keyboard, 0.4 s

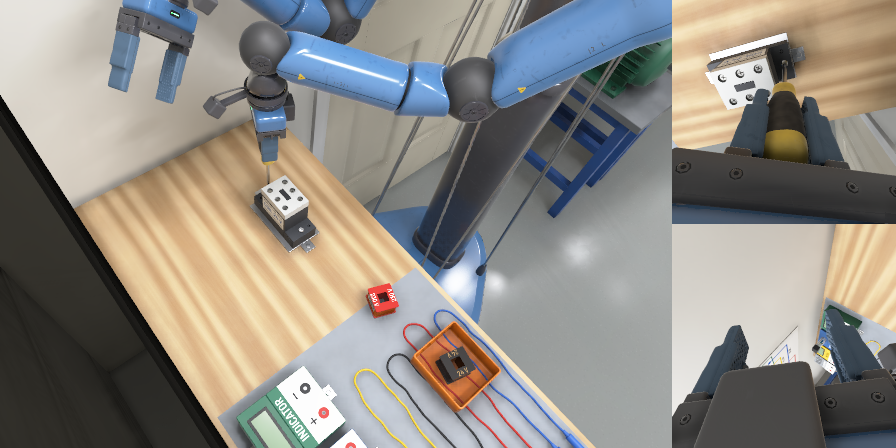R -224 534 546, -23 67 -71, 48 71 51, 76. L -59 728 615, 0 100 1, -25 -1 97, 30. Base. Camera 911, 8 85 53, 100 -9 0

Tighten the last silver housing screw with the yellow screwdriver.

L> d1 q46 x30
